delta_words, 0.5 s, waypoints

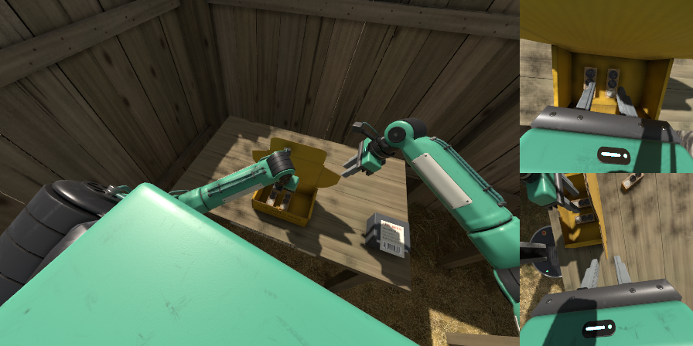R 296 534 410, -35 93 15, 36 -1 93, 30. L 89 662 412, 13 97 22, 90 -2 -44, 42. Base. Camera 1567, 0 80 60, 100 0 0

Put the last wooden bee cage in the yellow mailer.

R left 2 tipaway 0 L left 132 up 10 away 82 tipnear 2 cw 28 tipright 10 B500500500
